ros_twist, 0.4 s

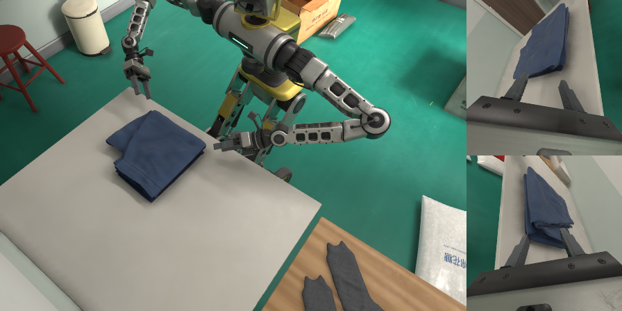R 417 -210 88, 40 83 -38, 58 9 81, 61. L 373 176 82, 64 -67 -38, -58 -9 -81, 62. Base. Camera 848 691 1052, -41 -39 -82, -71 70 2

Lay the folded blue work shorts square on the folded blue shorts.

right_twist: {linear: {x: 0.004, y: -0.020, z: 0.041}, angular: {x: -0.03, y: 0.00, z: -0.03}}
right_gripper: {position: 0.064}
left_twist: {linear: {x: 0.013, y: 0.039, z: 0.035}, angular: {x: 0.01, y: 0.00, z: 0.01}}
left_gripper: {position: 0.063}
cmd_vel: {linear: {x: 0.000, y: 0.000}, angular: {z: 0.000}}
